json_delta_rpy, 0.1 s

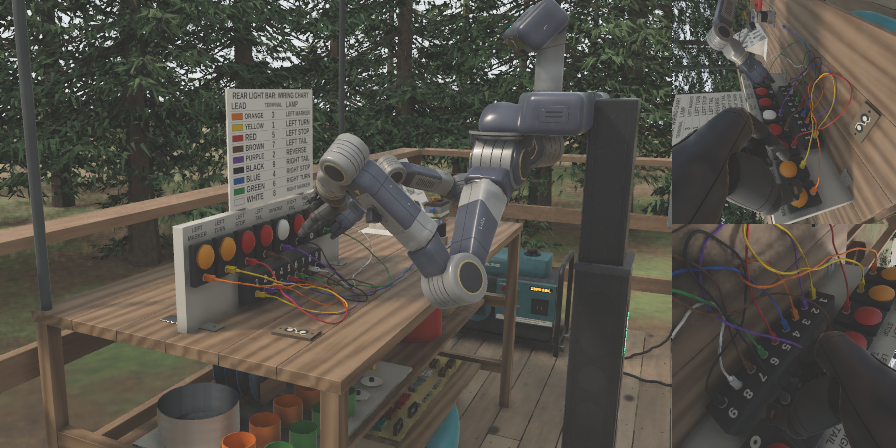R 592 -54 166, 68 -38 -62, 17 91 -37, 12, tips 15 27 125, 16 66 126, 6 43 74, -10 41 66, -21 40 59. L 401 440 286, 71 0 -71, 1 100 0, 13, tips 15 -27 124, 15 -67 126, 6 -44 74, -10 -41 66, -21 -39 59. Base. Camera -224 1534 556, 45 -87 -20, -89 -46 0

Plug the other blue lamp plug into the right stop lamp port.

{"right": {"position": {"x": -9.9, "y": -25.2, "z": -0.8}, "rotation": {"roll": 0.0, "pitch": 0.8, "yaw": -3.4}, "grip": 0.12}}
